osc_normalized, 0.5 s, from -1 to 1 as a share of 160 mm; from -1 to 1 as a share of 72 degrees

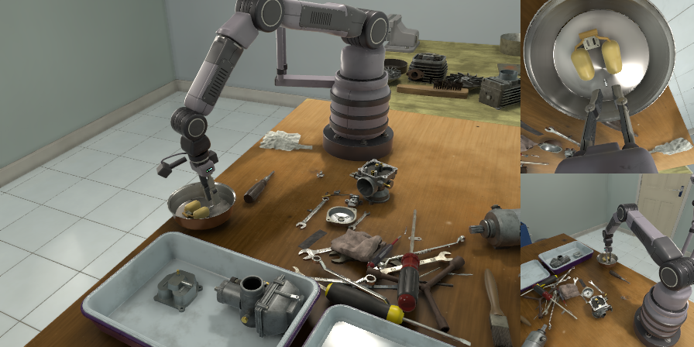R 414 -308 48, -14 10 -99, -57 -82 0, 16. Camera 1263 57 628, -83 -24 -50, -25 97 -5

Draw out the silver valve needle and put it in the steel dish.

[-0.001, 0.000, 0.405, 0.000, 0.000, 0.000, 0.35]
